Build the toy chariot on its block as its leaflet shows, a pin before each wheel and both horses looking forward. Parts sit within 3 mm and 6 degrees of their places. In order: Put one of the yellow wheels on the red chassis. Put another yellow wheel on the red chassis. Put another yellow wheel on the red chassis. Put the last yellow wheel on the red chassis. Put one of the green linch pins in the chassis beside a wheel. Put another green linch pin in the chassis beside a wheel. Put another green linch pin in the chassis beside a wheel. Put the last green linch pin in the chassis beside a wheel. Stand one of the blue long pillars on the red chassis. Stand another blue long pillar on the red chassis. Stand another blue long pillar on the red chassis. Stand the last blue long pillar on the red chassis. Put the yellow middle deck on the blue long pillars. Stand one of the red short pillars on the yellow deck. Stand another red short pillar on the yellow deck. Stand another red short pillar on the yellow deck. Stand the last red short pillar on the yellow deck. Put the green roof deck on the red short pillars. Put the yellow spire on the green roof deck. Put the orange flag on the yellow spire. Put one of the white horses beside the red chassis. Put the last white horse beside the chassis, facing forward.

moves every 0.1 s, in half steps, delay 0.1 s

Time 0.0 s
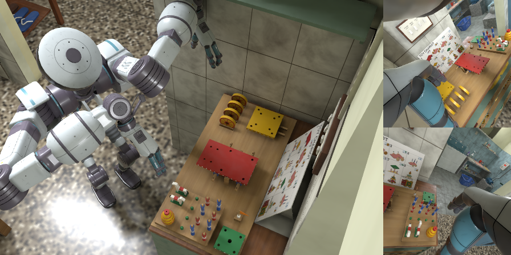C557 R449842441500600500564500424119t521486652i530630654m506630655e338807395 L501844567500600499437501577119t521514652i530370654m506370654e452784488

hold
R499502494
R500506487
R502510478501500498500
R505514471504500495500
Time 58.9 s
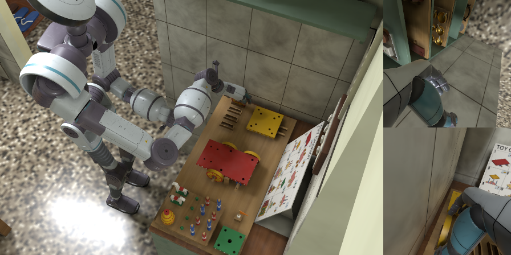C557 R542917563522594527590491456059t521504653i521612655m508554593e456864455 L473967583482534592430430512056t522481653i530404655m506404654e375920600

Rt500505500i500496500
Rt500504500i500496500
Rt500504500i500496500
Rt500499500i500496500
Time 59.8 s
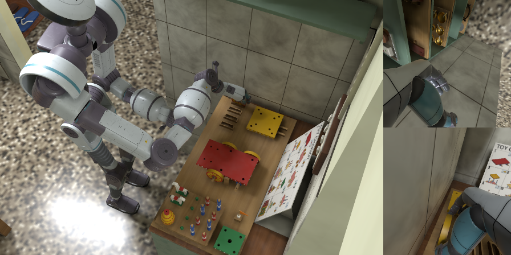C557 R542917563522594527590491456048t522510653i522604655m509554591e456864455 L473967583482534592430430512056t522481653i530404655m506404654e375920600

R502494501t501518499m500500496
R500474500m500500496e508484493
R500454497502500501500m500500496e513476487
R499434484502500504500e511468476
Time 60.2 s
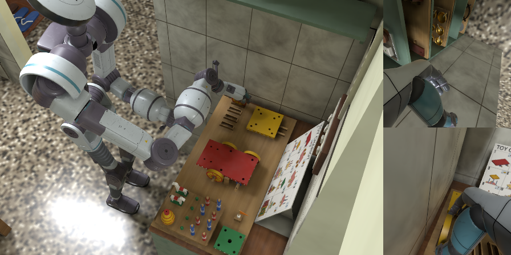C557 R542915563522594527590491456048t521511653i521604655m509554586e456863454 L473967583482534592430430512056t522481653i530404655m506404654e375920600

R497432465504500508500m500500496e503468460
R495432431506500512500e490464431
R491448397508500516500m500501497e473466408
R490466373509500517500e456472393
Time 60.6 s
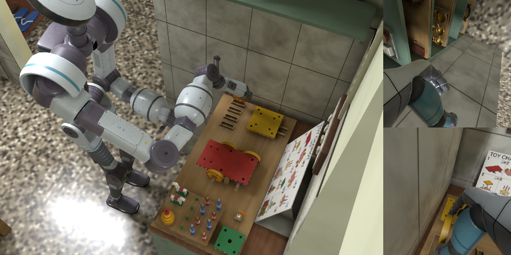C557 R542902556518594529590496456048t521511653i521604655m509554581e457857446 L473967583482534592430430512056t522481653i530404655m506404654e375920600

R488480362509500517500e446474390
R487490361509500517500m500501499e439478392
R487492361508500516500e436474400
R488494362508498516500e435472407
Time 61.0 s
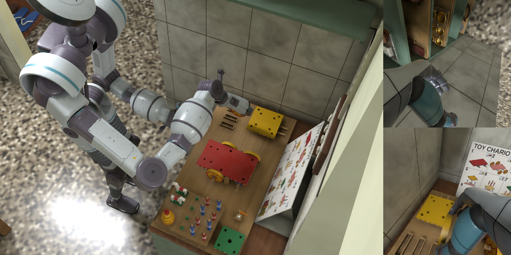C557 R539897530508593535590509456048t521511653i521604655m509555579e447852425 L473967583482534592430430512056t522481653i530404655m506404654e375920600

R488492362508498519500e435470414
R487494361508500519500e434472421
R487492361509500517500e434470429
R488494362509500517500e436470435
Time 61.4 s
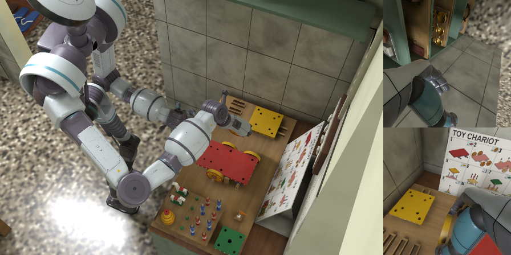C557 R536896499495591541588523458049t521511653i521604655m509556579e430845403 L473967583482534592430430512056t522481653i530404655m506404654e375920600

R488494362509500517500e442472445
R488494362508500516500e444474452
R488494362508500516500e449474458
R488496362507500518500e456476466
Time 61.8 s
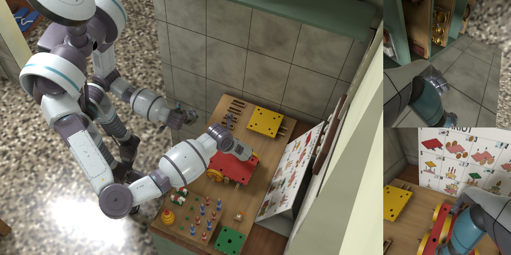C557 R533894471485587546584536460049t521511653i521604655m509556579e418839393 L473967583482534592430430512056t522481653i530404655m506404654e375920600

R488502365507500518500e464480472
R490512376508500516500e472488481
R495528392507502513500e483496489
R500552419506502512500
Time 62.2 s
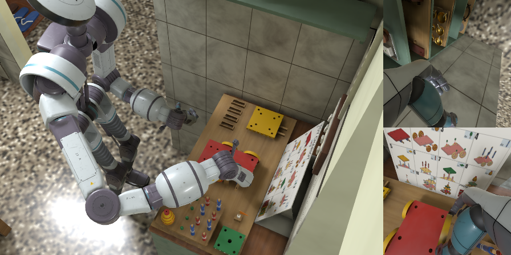C557 R530895445475582551579548463049t521511653i521604655m509556579e412836389 L473967583482534592430430512056t522481653i530404655m506404654e375920600

R505572448503500512500
R510584480503500512500
R514582501503500510500
R511564511504500505500t500518499
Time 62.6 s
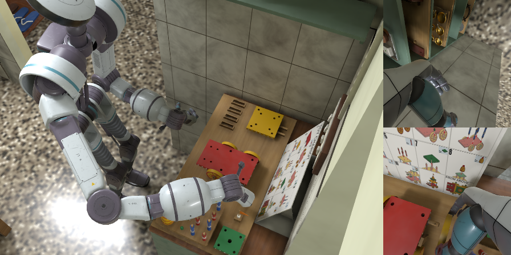C557 R531907435469578554575555464049t521511653i521604655m509556579e415840391 L473967583482534592430430512056t522481653i530404655m506404654e375920600

R505538509
R502512504
hold
hold
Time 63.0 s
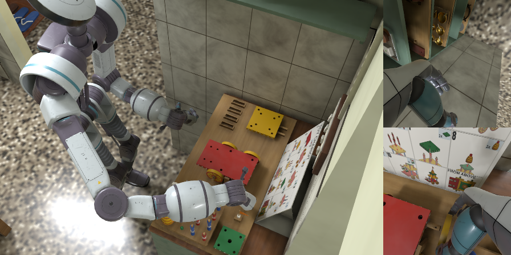C557 R533916437467576555574558465049t521511653i521604655m509556579e418845395 L473967583482534592430430512056t522481653i530404655m506404654e375920600

hold
hold
R500504503
R501506506
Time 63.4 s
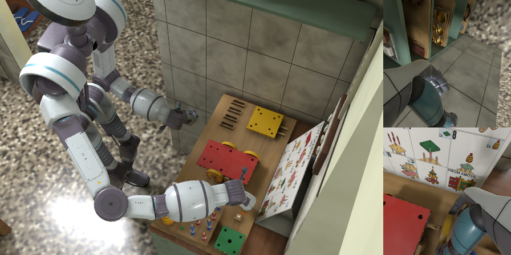C557 R533917437467577555574557465049t521511653i521604655m509556579e418845395 L473967583482534592430430512056t522481653i530404655m506404654e375920600

hold
R504500505
R504498505
R504500508
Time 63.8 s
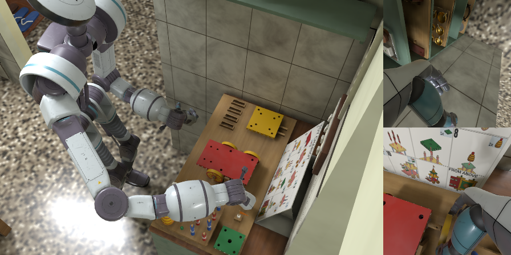C557 R533917438467577555574557465049t521511653i521604655m509556579e418845395 L473967583482534592430430512056t522481653i530404655m506404654e375920600

R504500508
R504500508
R504500505
hold
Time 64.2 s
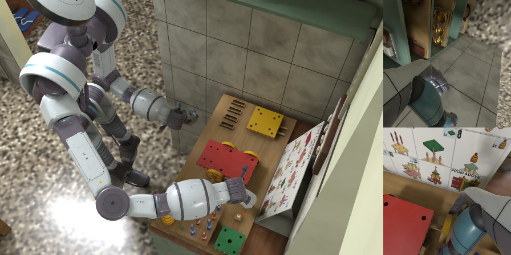C557 R534917440467577555574557465049t521511653i521604655m509556579e419846396 L473967583482534592430430512056t522481653i530404655m506404654e375920600

R500500500
hold
R500500500
R502500504
R504500508
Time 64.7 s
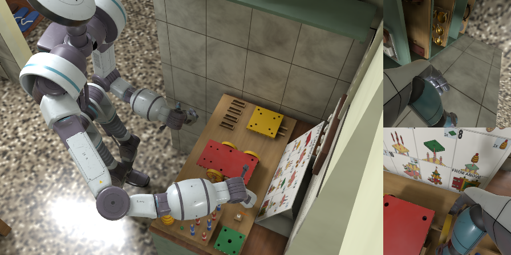C557 R534917440467577555574557465049t521511653i521604655m509556579e419846396 L473967583482534592430430512056t522481653i530404655m506404654e375920600

R506500512e509494502
R507500511
R505500509
R505500509
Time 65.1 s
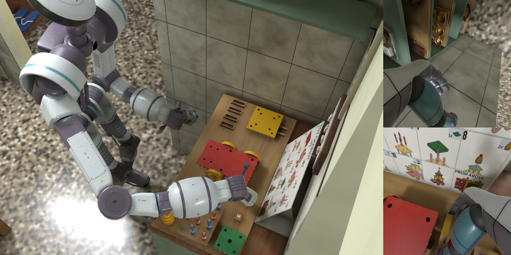C557 R535917442467577555574557465049t521511653i521604655m509556579e421845397 L473967583482534592430430512056t522481653i530404655m506404654e375920600

R505500509
R506500512
R506500512
R506500512
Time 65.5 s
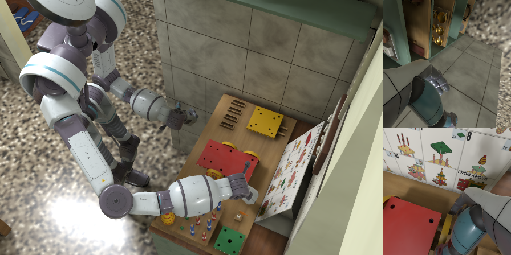C557 R536917445467577555574557465049t521511653i521604655m509556579e422845398 L473967583482534592430430512056t522481653i530404655m506404654e375920600

R505500509
R505500509
R505500506
hold
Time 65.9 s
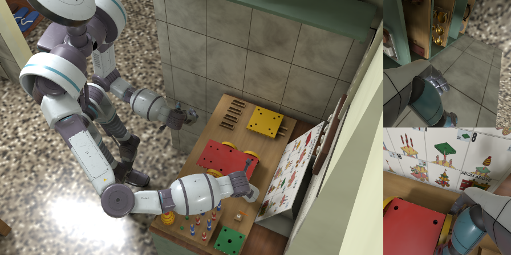C557 R537917446467577555574557465049t521511653i521604655m509556579e423846399 L473967583482534592430430512056t522481653i530404655m506404654e375920600

R500500500
hold
Rt501514499i502487499
Rt500505500i501495500
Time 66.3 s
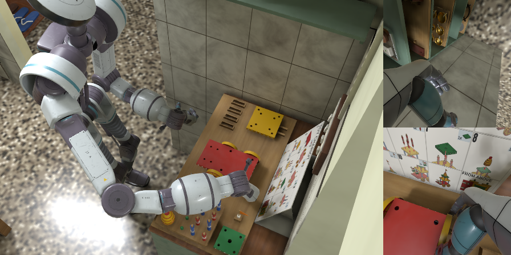C557 R537917446467577555574557465049t521511653i521604655m509556579e423846399 L473967583482534592430430512056t522481653i530404655m506404654e375920600

Rt500499500i500501500
hold
Rt500499500
Ri500501500
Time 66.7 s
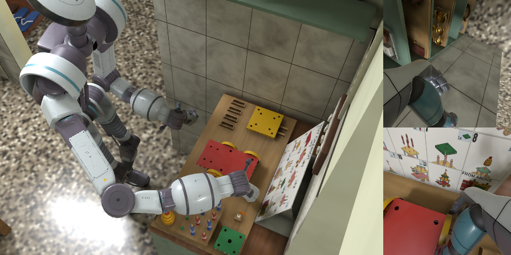C557 R537917446467577555574557465052t521508653i521606655m509556579e423846399 L473967583482534592430430512056t522481653i530404655m506404654e375920600

Rt500498500i500502500
Rt500495500i500506500m500499503
Rm500499508
Rm500498509
R501498498t501500500m500500509
R505490494m500500506
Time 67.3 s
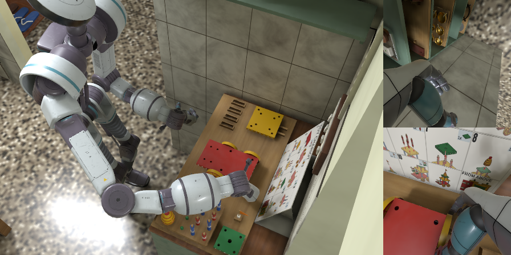C557 R537917446467577555574557465058t521504653i521612655m509554587e423846399 L473967583482534592430430512056t522481653i530404655m506404654e375920600

R509478485
R514468475m500500502
R515460471
R507454475496486495500
